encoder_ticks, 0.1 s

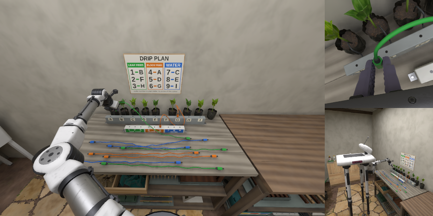R joints -63 91 83 62 -89 -63 16, 918 346 971, 56 0 -83, -21 -97 -14, 15. Torso joints 622. Base. Head 0 34. Camera 258 0 1432, 83 0 -57, 0 -100 0
1334,3086,2992,2749,1040,1334,2226,15,622,0,0,2048,2049,2440

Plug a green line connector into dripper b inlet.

1318,3033,2985,2785,1071,1444,2099,0,622,0,0,2048,2050,2440
